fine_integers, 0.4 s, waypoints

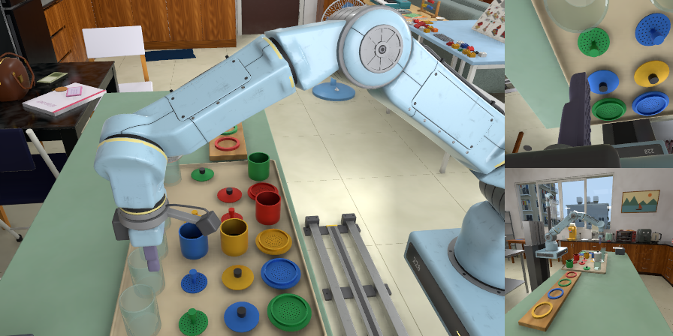R 685 53 980, 0 0 -100, 0 -100 0, 72. Base. Camera 579 504 1428, -8 -84 -54, -100 10 0
68544,5340,98007,31378,8,24,7198,0,0,0

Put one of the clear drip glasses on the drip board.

71513,8047,95387,31388,-6,85,7199,2,7,0
